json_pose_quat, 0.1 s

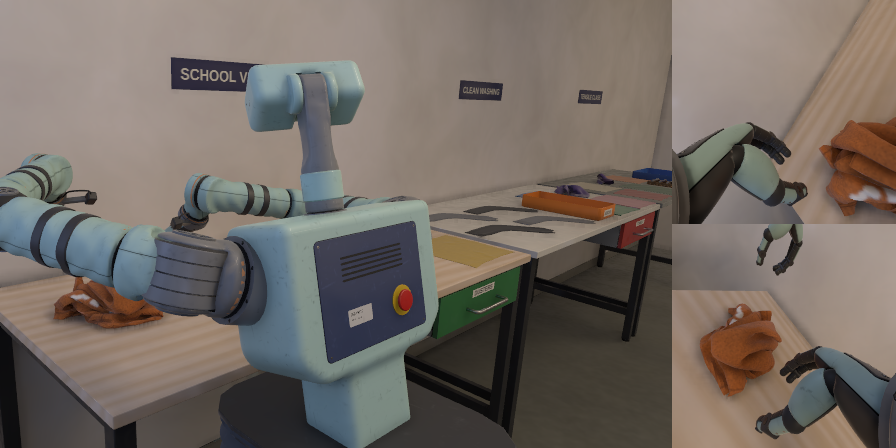R 565 -13 926, -1 -1 -100, 99 11 -1, 55, tips 12 5 105, 18 73 105, 3 73 105. L 717 176 973, 6 -3 -100, -94 33 -7, 36, tips 13 -15 105, 18 -63 106, 4 -63 105. Base. Camera -535 624 1336, 67 -70 -24, -71 -70 5
{"right": {"position": [0.565, -0.013, 0.926], "rotation": [0.000, -0.667, -0.745, 0.004], "gripper": 0.055, "thumb": [0.012, 0.005, 0.105], "index": [0.018, 0.073, 0.105], "middle": [0.003, 0.073, 0.105]}, "left": {"position": [0.717, 0.176, 0.973], "rotation": [0.017, -0.579, 0.815, -0.032], "gripper": 0.036, "thumb": [0.013, -0.015, 0.105], "index": [0.018, -0.063, 0.106], "middle": [0.004, -0.063, 0.105]}, "base": [0.000, 0.000, 0.000]}

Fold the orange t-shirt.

{"right": {"position": [0.577, 0.004, 0.905], "rotation": [0.000, -0.674, -0.739, 0.000], "gripper": 0.056, "index": [0.018, 0.074, 0.105]}, "left": {"position": [0.758, 0.175, 0.959], "rotation": [0.026, -0.568, 0.822, -0.043], "thumb": [0.013, -0.015, 0.104]}}
